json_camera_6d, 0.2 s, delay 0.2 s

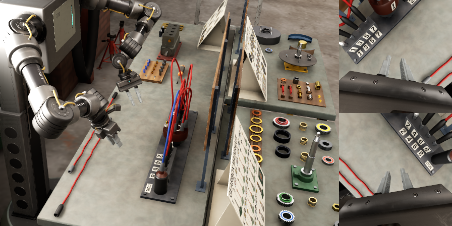R -217 121 1777, 35 67 65, 77 20 -61, 28. L -155 -53 2071, 36 91 21, -89 40 -22, 26. Base. Camera 1219, 7 -84 -55
{"right": {"position": [-0.217, 0.121, 1.777], "rotation": [0.541, -0.714, 0.444, 0.765, 0.199, -0.612], "gripper": 0.028}, "left": {"position": [-0.155, -0.053, 2.071], "rotation": [0.283, 0.111, -0.953, -0.889, 0.402, -0.217], "gripper": 0.026}, "base": [0.000, 0.000, 0.000]}

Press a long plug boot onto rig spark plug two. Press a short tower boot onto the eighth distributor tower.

{"right": {"position": [-0.292, 0.184, 1.699], "rotation": [0.418, -0.541, 0.729, 0.902, 0.150, -0.406], "gripper": 0.028}, "left": {"position": [-0.210, -0.042, 2.065], "rotation": [0.106, 0.440, -0.892, -0.983, 0.181, -0.027], "gripper": 0.026}, "base": [0.000, 0.000, 0.000]}
